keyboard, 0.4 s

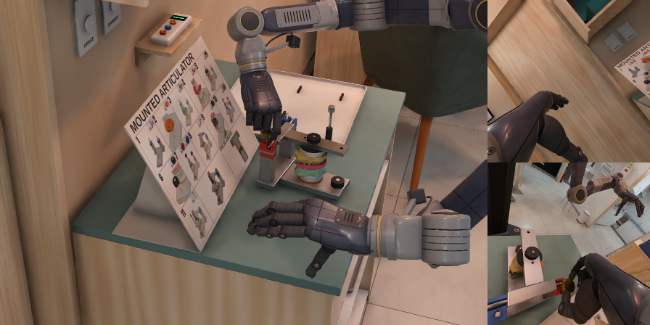R 77 920 1479, 0 100 -1, 33 0 -94, 13, tips 17 27 107, 17 64 108, 7 45 63, -10 43 56, -22 41 51. L 86 776 937, -65 74 17, 72 67 -19, 96, tips 15 12 123, 21 -106 124, 4 -106 125, -13 -107 122, -28 -104 102. Base. Camera 1054, 2 56 83, 100 -3 0

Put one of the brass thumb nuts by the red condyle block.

R> f5 s1 x13
